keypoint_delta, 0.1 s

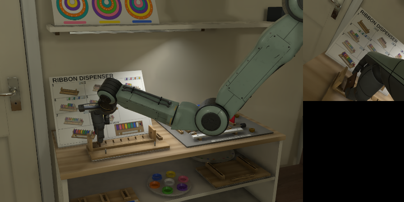R -207 470 1144, -4 99 12, -35 -13 93, 28, tips 20 24 148, 20 89 150, 8 54 75, -14 52 67. Base. Camera 542, 0 28 96, 100 0 0

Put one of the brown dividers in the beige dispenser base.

R499504504496497507506503480t501512498i501488497m500499501r500499501 B500500500
